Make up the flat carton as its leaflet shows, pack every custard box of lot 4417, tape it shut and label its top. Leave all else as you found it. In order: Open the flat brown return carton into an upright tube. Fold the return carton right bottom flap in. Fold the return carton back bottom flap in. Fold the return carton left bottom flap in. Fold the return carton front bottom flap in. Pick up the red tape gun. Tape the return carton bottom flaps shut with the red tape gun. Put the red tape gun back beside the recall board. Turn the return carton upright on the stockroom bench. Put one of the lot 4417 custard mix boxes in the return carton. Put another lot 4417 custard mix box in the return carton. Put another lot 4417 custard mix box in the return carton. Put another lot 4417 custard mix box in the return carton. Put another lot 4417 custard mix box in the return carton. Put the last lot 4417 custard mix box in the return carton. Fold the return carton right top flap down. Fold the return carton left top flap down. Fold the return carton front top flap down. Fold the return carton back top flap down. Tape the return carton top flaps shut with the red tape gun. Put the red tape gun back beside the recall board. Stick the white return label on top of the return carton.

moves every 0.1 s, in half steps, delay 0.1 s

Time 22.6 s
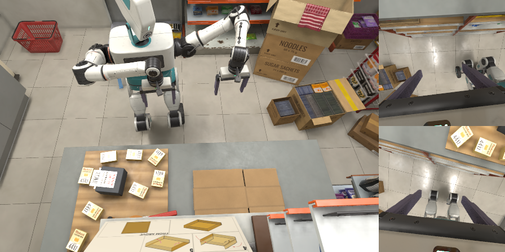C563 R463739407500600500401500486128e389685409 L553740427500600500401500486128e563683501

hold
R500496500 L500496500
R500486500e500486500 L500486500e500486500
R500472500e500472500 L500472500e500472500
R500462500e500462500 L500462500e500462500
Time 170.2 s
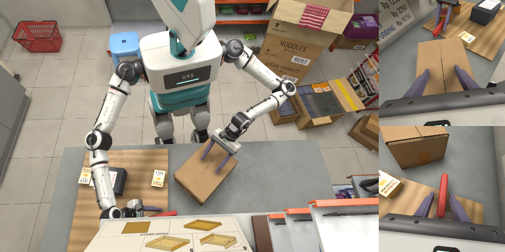C563 R469775275562578507520493402050e407711341 L524754330456576452427501568079e612712408

R501500498500500500460
R501502498500500500476
hold
R500498500497500501500
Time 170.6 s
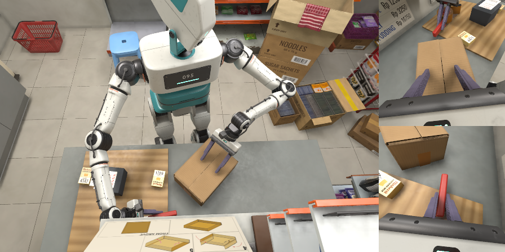C563 R469775275562578508520493402022e407711341 L524754330456576452427501568079e612712408

R500476504484500497500e446492518
R499448508470500494500e410484537
R501428513468502488500
R513416514475506476500
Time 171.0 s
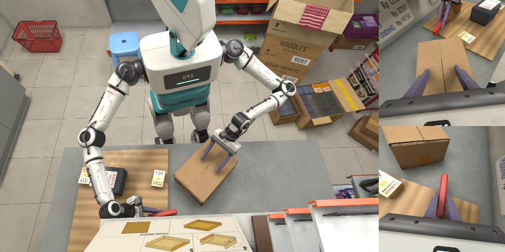C563 R469767277564576496519479404022e392709348 L524754330456576452427501568079e612712408

R523410512485510465500
R528410512490512458500
R530412511490512457500
R530416511490512457500e467506536
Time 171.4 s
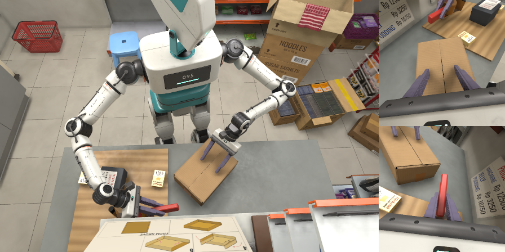C563 R474748280582555482503464407022e381710358 L524754330456576452427501568079e612712408

R529420513490512457500e472510534
R528422512490512457500e479520532
R526426511490512457500e490536533
R525430513492512457500e505558535
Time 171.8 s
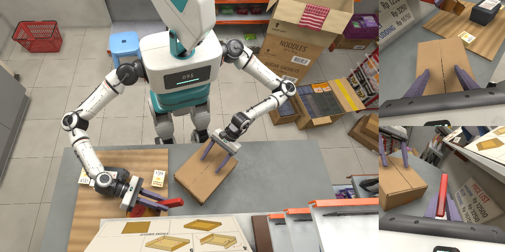C563 R481731282593522470481460410022e377715366 L524754330456576452427501568079e612712408

R525434513492512457500e522580536
R523434512490512457500e537596540
R521436511489512454500e557606544
R519440511491514455500e578608547
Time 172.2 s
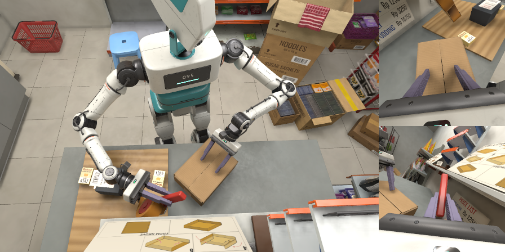C563 R486716285592489461460464415022e385735374 L524754330456576452427501568079e612712408

R519444512490514457500e597602548
R516448513490512457500e616594550
R516454513491512455500e628580551
R518458514491514455500
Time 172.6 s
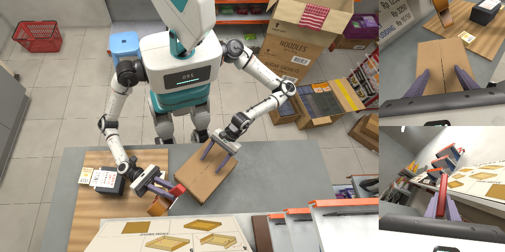C563 R490705288578457455441476423022e409755385 L524754330456576452427501568079e612712408

R514466513493512462500
hold
R502494501498500495500
hold
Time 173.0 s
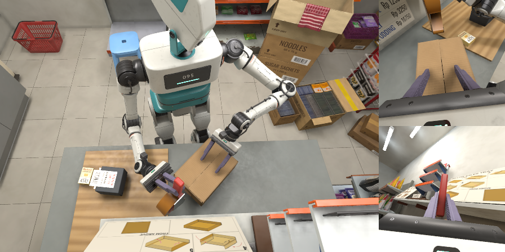C563 R492699290563439452432486428022e425761391 L524754330456576452427501568079e612712408

hold
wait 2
R504498502
R504496502
hold
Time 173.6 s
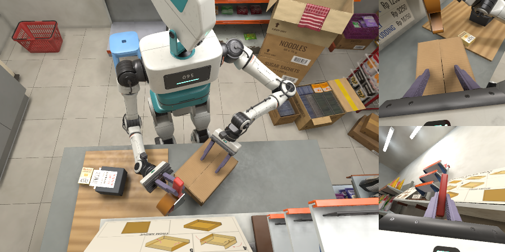C563 R492699290563439452432486428022e425761391 L524754330456576452427501568079e612712408

hold
hold
Re487498494
Re478494490
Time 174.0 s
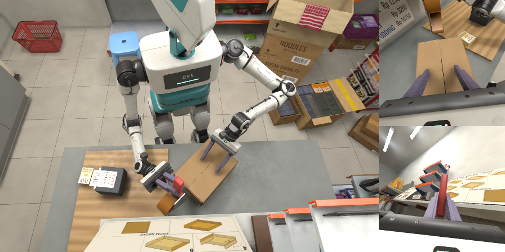C563 R492699290563439452432486428022e424760390 L524754330456576452427501568079e612712408

Re478494490
R503516499501500498500
R504540502504500495500e530510526
R506554502508500492500
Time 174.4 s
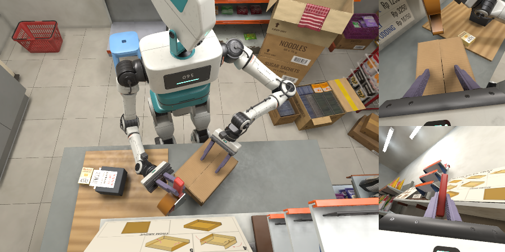C563 R492703291562438451432489427022e424761392 L524754330456576452427501568079e612712408

R506556502508500492500 L501516503
R510542511504500495500
R521524522503500499500
R523506523
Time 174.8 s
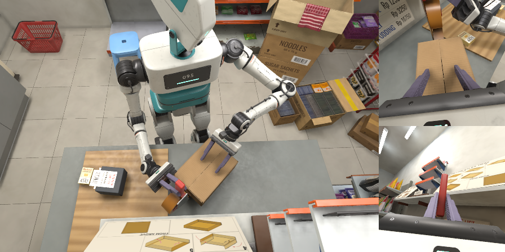C563 R495713293560438449432495427022e431763399 L524754330456576452427501568079e612712408

R519498517
R514480513500498500500
R512460512501498498500
R512448512500498500500e487500490
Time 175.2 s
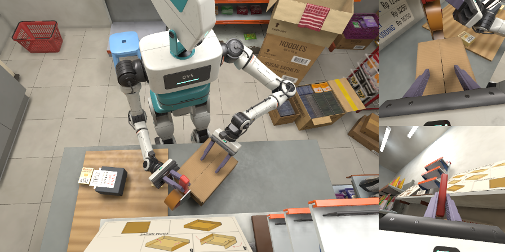C563 R497709296561439450432490428022e430763400 L524754330456576452427501568079e612712408

R514446513498498499500e482498486
R519452517495498502500
R526460525493498506500
R536472537489498510500
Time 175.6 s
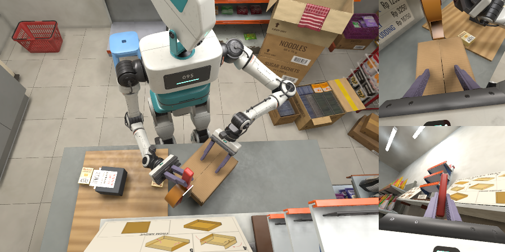C563 R501699300565440454433482428022e426762396 L524754330456576452427501568079e612712408

R546484550483498514500
R558496562480500515500
R569504573484500513500e505504519
R570510574488498512500e505504524
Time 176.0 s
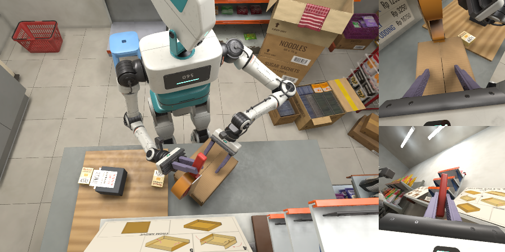C563 R514697313572442462436465432022e426762398 L524754330456576452427500568080e612712408

R564512569487498514500e505504519
R552512555488500512500e504504515 L500500504
R539510541492500509500e502502510 L502480505
R531510533493498506500e501500507 L534470493507500505500
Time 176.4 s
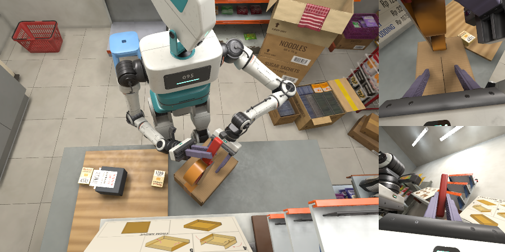C563 R525699326577445467439453436022e427763401 L524752330456576453427500568080e612711408

R527508529493498506500e501500507 L579474480514500519500
R530510531494500508500e501502507 L603494473521500531500
R531512533492500508500e503502508 L604510475525500539500
R534514537492500508500e500500504 L587524485524498541500
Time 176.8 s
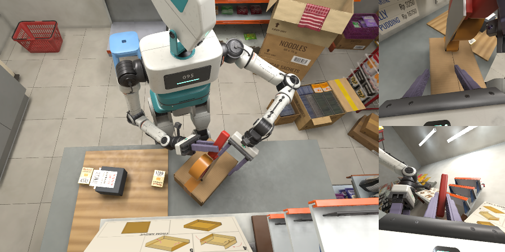C563 R533702334581448471443444440022e428763402 L546751324438570465430470565080e618709416

R537518540489500510500 L564534493521498537500
R541522546488500512500 L539544500519498528500
R546524550487498514500 L516548503514498519500
R556532561485498515500 L504536502509498510500
